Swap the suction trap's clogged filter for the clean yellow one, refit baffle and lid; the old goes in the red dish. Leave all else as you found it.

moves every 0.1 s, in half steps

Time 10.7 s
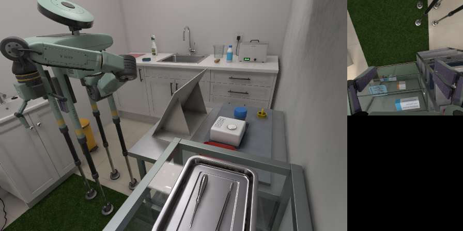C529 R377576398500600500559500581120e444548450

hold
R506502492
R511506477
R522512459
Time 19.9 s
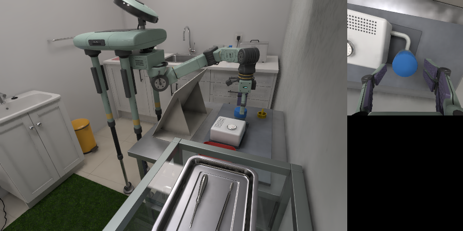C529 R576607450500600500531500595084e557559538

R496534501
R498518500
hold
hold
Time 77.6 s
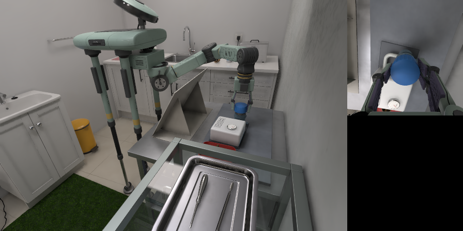C529 R575605451500600500595500469058e555554538

R500510500
R500510500
R500510500
R500510500
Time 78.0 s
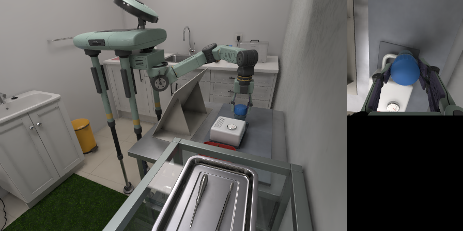C529 R575608450500600500595500469058e555555538

R500510500
R500510500
R500510500
R500500500
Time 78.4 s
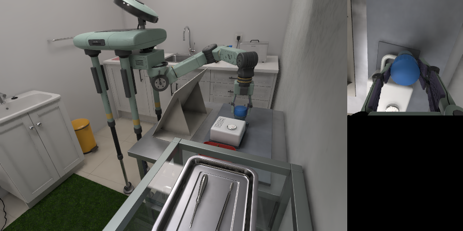C529 R576609451500600500595500469058e555556538

hold
hold
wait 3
R498500500500544500500
R498502500500590500500
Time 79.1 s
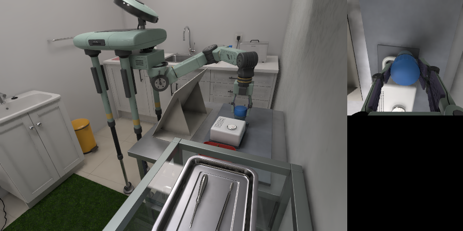C529 R576609451500600500586500448058e556557538

R498502498500606500500
R498504498500606500500
R498504500500608500500
R498504500500604500500
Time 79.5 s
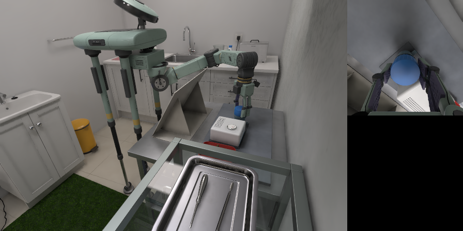C529 R576609451500600500522500402058e558562538

R498504500500604500500
R498504498500606500500e510530496
R498504498500608502500
R498504498500606502500
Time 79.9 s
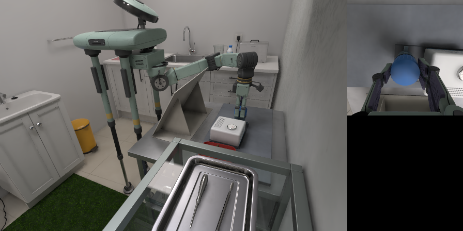C529 R576610451500600500445500416058e559567537

R498504500500608500500e498494502
R498504500500604500500
R498504500500606500500
R498504498500608502500e500502498
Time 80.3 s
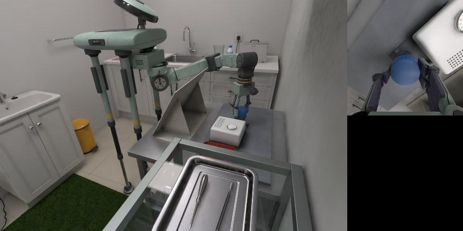C529 R576610450500600500402500481058e559568538

R498504498500608500500e496490503
R498504500500608500500
R498504500502606500500
R498504500500604500500e500496498
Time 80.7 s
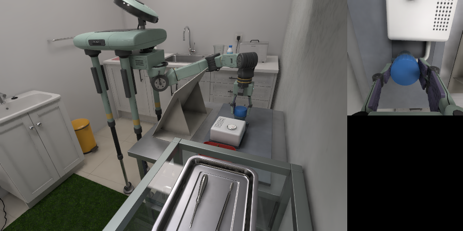C529 R576610450500600500418500558058e559568537

R498504500500608500500
R498504500500606500500
R498504500500606500500e502506500
R498504500500606500500e496486503
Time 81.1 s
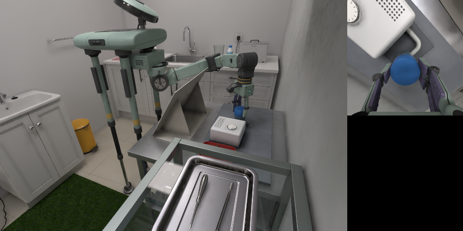C529 R576610450500600500484500599058e560568537

R498504500500608500500
R498504500500608500500
R498504500500606500500e502508500
R498504500500604500500e496488503
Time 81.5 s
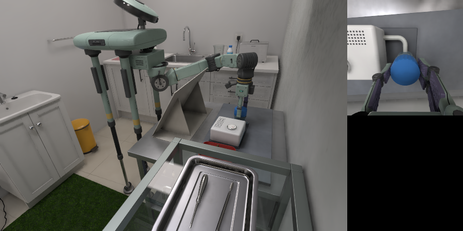C529 R576610450500600500561500579058e560568537

R498504500500608500500
R498504500500598500512
R498504500500560500500
R500502498500522500500
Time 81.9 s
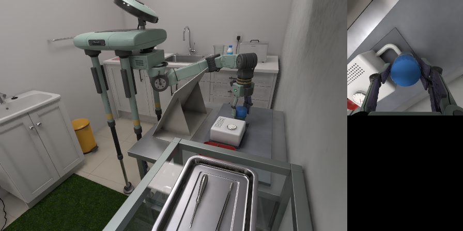C529 R575611450500600500594500534069e560569538

R500500500
R500500500500492500500
R500500500500454500500
R500500500500414500500
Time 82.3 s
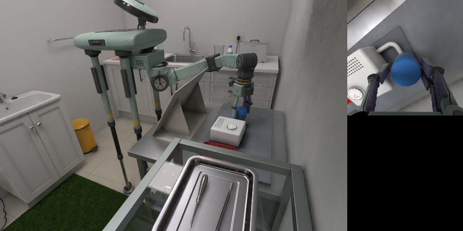C529 R575611450500600500584500555070e560568537

R500500500500398500500
R500500500500396500500
R500500500500394500500
R500500500500394500500e490470504
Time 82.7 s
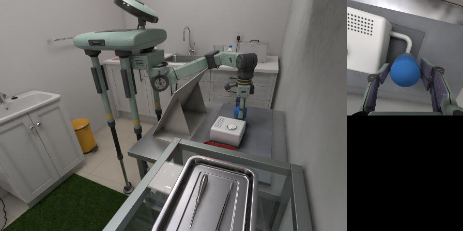C529 R575611450500600500519500598070e558564538

R500498500500396500500
R500498502500394500500
R502500500500396500500
R502500500500396500500
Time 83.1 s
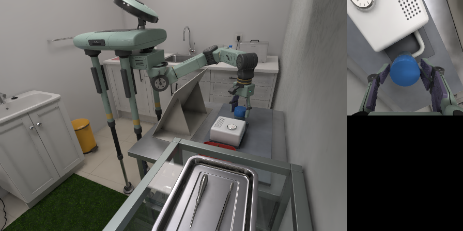C529 R576611450500600500443500582070e556558538

R500500500500396500500e500500502
R500500500500394500500
R500500500500396500500e500502502
R500498500500394498500e502506502
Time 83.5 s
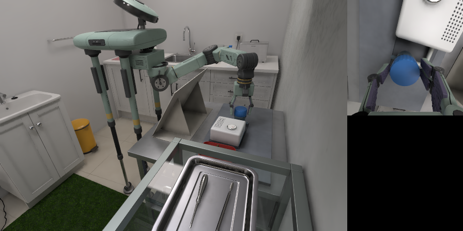C529 R575610450500600500401500515070e556557538

R500500500500396500500
R500500500500396500500e500504502
R500500500500394500500
R500502500500394500500e498496500
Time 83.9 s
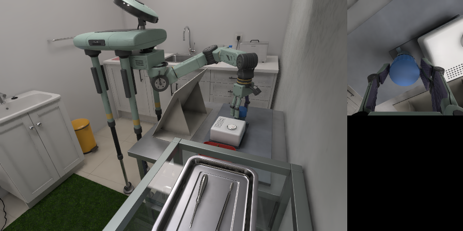C529 R576611450500600500420500440070e556557538

R500498500500396500500e502506502
R498500500500394500500
R500500500500396500500e500500500
R500498500500396500500e504508499
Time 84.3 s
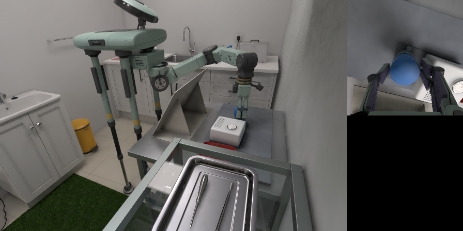C529 R575610450500600500488500401070e556557538

R500500500500396500500
R500500500502394500500e502502498
R500500500500394500500
R500502500500394500500e496492501
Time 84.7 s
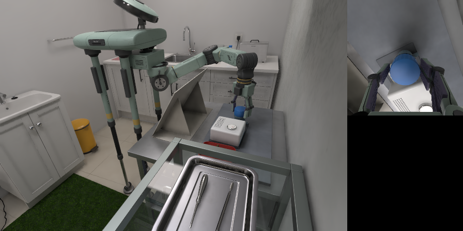C529 R575611450500600500563500423070e556557538

R500500502500394500500e502506500
R500498498500404500500
R500500500500438500500
R500500500500480500500
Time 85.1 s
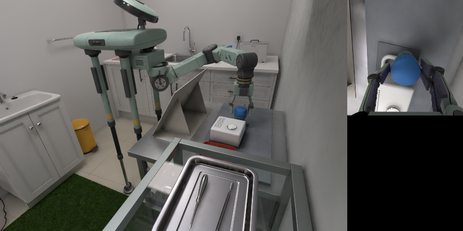C529 R575610450500600500595500469070e556556538

hold
R500500500500500500460
R500500500500500500460
R500500500500500500460
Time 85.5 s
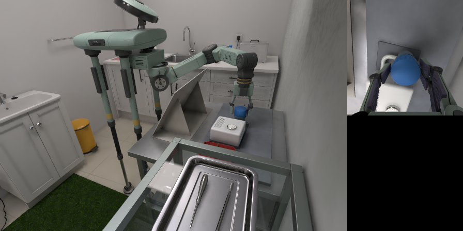C529 R575610450500600500595500469062e555556538

R500500500500500500460
R498500500500500500460
R498500500500500502490
R498500500500500502490
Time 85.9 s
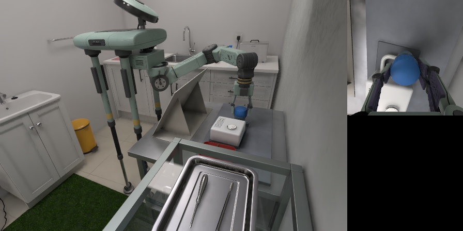C529 R576610450500600500595500469058e555556538

R498500500500500500490
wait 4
R498502500500546500500e508520499
R498502500500590500500
R498502500500604500500
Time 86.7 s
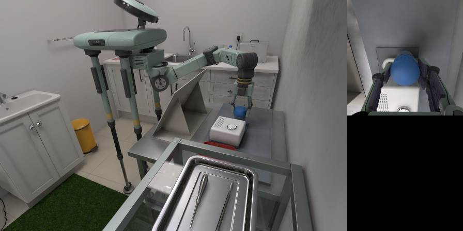C529 R576610450500600500585500448058e557559538

R498502500500606500500
R498502500500606500500
R498502500500606500500
R498502500500606500500
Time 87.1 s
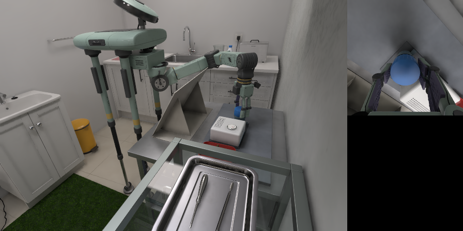C529 R576610450500600500513500401058e558564538

R498502500500608500500
R498502500500606500500
R498502498500606500500e504510497
R498502498500606500500e500498498
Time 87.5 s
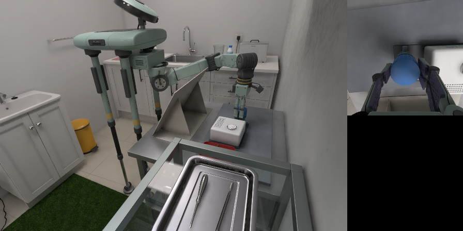C529 R576611451500600500445500416058e559567538

R498502498500606500500
R498502500500606500500
R498502498500606500500e498494502
R498502498500606500500
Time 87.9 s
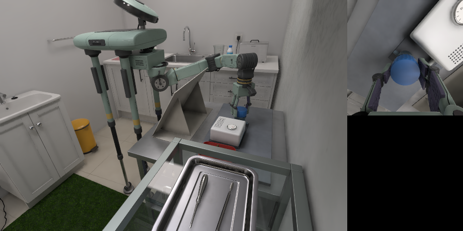C529 R576611451500600500400500491058e559567538

R498502498500606500500
R498502498500610500500e502506498
R498502498500610500500e496486501
R498502498500606500500
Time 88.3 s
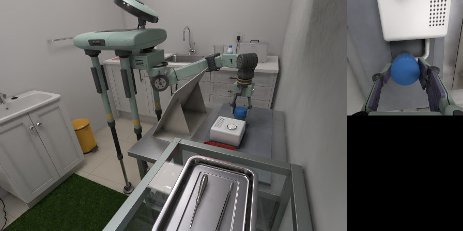C529 R576611451500600500425500566058e559567538

R498502498500604500500
R498502498500606500500e502508500
R496502499500608500500e498490500
R496502501500608500500
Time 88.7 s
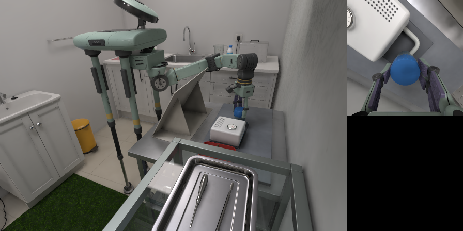C529 R576611450500600500494500600058e559567538

R498502500500608500500
R498502500500610502500e500498498
R498502500500608502500e496486503
R498502500500606500500
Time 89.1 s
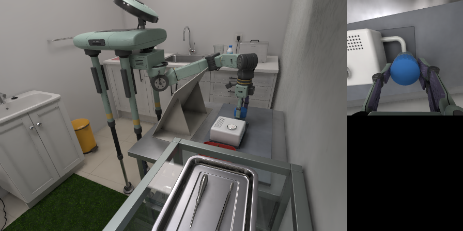C529 R576611450500600500568500574058e559567538

R498502500500600500512
R498502500500562500500
R498502500500522500500
hold
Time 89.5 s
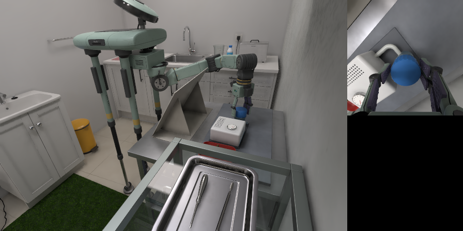C529 R575611450500600500594500534069e560569538

R500500500500492500500
R500500500500456500500
R500500500500416500500
R500500500500398500500
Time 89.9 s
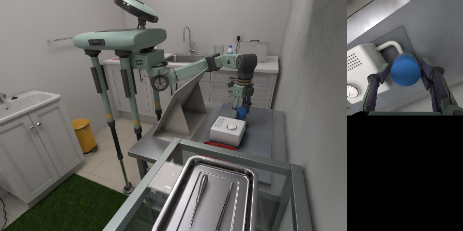C529 R575611450500600500578500563070e559568538

R500500500500398500500
R500500500500396500500
R500500500500398500500
R502498500500398500500
